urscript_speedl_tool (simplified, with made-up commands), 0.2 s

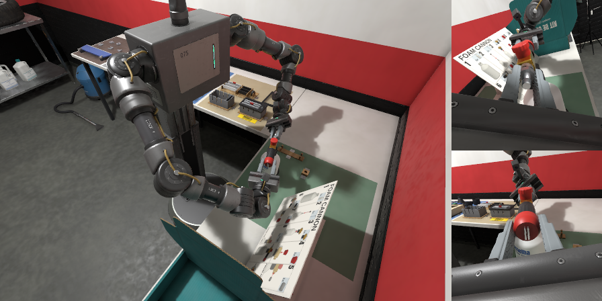R 163 685 568, 32 -2 95, 94 -15 -32, 36. L 211 681 712, -31 3 -95, -78 57 27, 20. Base. Camera 907, -1 73 68, 100 1 0

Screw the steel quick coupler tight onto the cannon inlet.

right: speedl(in_tool([0.000, 0.000, 0.000, 0.00, 0.00, 0.00]), a=5)
right: rq_move(192)
left: speedl(in_tool([0.000, 0.000, 0.000, 0.02, 0.01, 0.02]), a=5)
left: rq_move(184)
set_base([0.000, 0.000, 0.00])
